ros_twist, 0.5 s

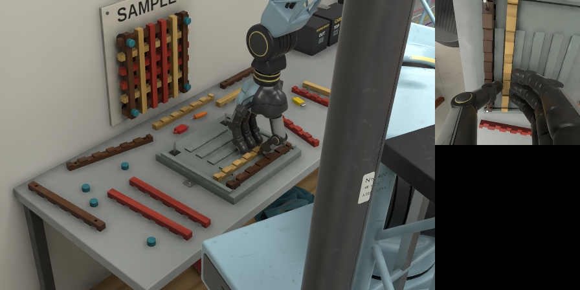R 608 -139 890, 5 2 -100, 93 37 5, 16, tips 0 -21 175, 30 18 178, 0 18 179, -30 17 179. Camera -377 513 1676, 73 -40 -56, -47 -88 2

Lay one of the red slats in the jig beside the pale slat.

twist: {linear: {x: 0.001, y: 0.000, z: 0.009}, angular: {x: 0.00, y: 0.00, z: 0.00}}
gripper: {position: 0.020}
thumb: {thumb_x: 0.000, thumb_y: 0.002, thumb_z: 0.002}
index: {index_x: 0.000, index_y: 0.005, index_z: 0.000}
middle: {middle_x: 0.000, middle_y: 0.007, middle_z: 0.000}
ring: {ring_x: 0.000, ring_y: 0.006, ring_z: 0.000}
